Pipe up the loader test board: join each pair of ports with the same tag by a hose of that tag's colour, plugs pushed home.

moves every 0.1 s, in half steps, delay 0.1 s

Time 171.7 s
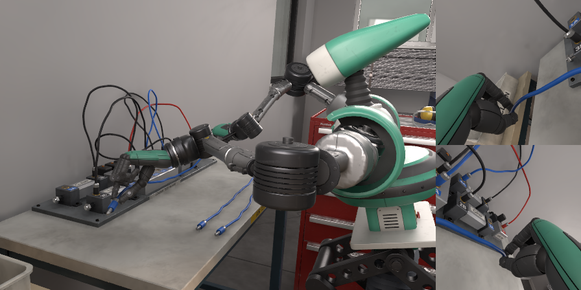C513 R503578576495583555443452567000t515539625i516555626m506544563r490541557l478541552e569516593 L448578453456583467588548503000t515462625i516444627m507456569r490459561l478460555e526545390

R497476488487518530500r499501499e501472478 L500476489529482511500
R495478485484516529500r500501499e502474480 L500478489530482509500
R493482483481516528500e504478483 L500482491533484505500
R492482482479516527500e503488492 L499482492534486503500
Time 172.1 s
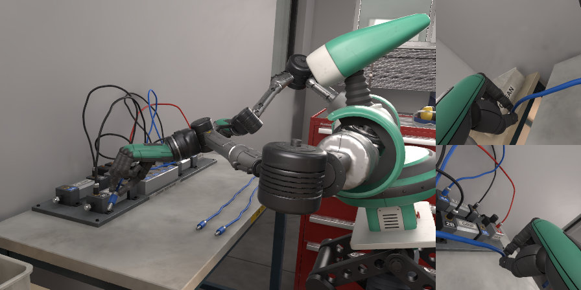C513 R502573572481587546467450580000t515539625i516555626m506545563r490542556l478542551e570510589 L448573451453587483581550529000t515462625i516444627m507456569r490459561l478460555e528546388

R491486480476514526500e502502504 L498486494535488500500
R491484480476512526500 L498484494535488500500
R491488480475510524500 L499486494537488499500
R490488478474510525500 L498488494536490497500
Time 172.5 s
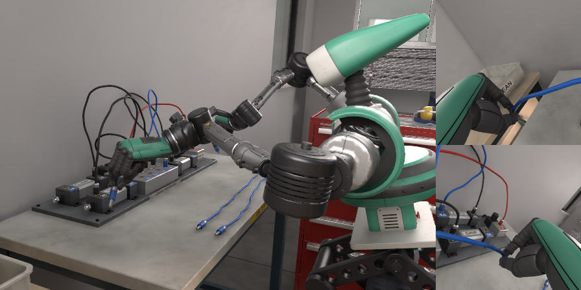C513 R499570567468589533483460590000t515539625i516555626m506545563r490542556l478542551e570511590 L447570450454589502578539549000t515462625i516444627m507456569r490459561l478460555e531546386

R486488473475504522500 L497488497533496496500
R482490469475496517500 L497490503528502494500
R478494464477488512500e505506511 L494492507525512491500
R472494460477480508500e504506509 L494494511521522489500
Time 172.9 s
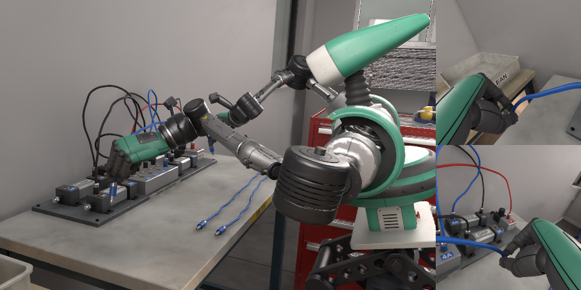C513 R495568560455588516486476596000t515539625i516555626m506545563r490542556l478542551e571513592 L446568452459588523581524554000t516462625i516444627m507456569r490459561l478460555e534547384

R468494455478472505500e503512512 L493494514519528489500m500500499
R465496454478470505500t502519493i504479492r500501500e502522519 L492496517517530488500
R463498455477470503500t502522491i504476490 L486496519517530488500
R459496457479470502500t502525489i505473488 L480496524517530488500m500500501r499500501
